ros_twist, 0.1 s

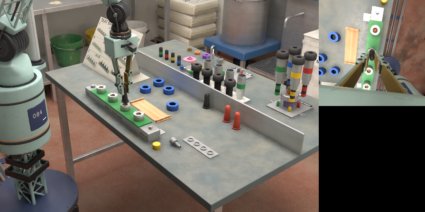R 551 103 159, 2 0 -100, -49 -87 -1, 20. Base. Camera 1355 -1316 939, -36 80 -47, 91 41 0

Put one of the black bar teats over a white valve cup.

twist: {linear: {x: 0.003, y: -0.005, z: -0.014}, angular: {x: 0.00, y: 0.00, z: 0.00}}
gripper: {position: 0.019}
cmd_vel: {linear: {x: 0.000, y: 0.000}, angular: {z: 0.00}}
